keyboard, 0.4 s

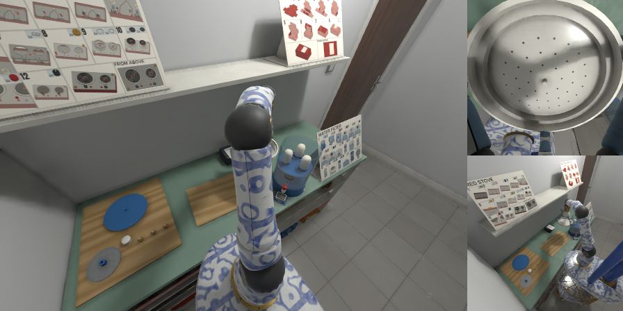R 116 487 570, 0 100 1, 95 0 -32, 142, tips 0 -101 133, 88 51 134, -88 51 134. Base. Camera 1622, 0 69 73, 100 0 0

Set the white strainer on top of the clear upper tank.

> d48 r71 s2 e5 index -1 -1 1
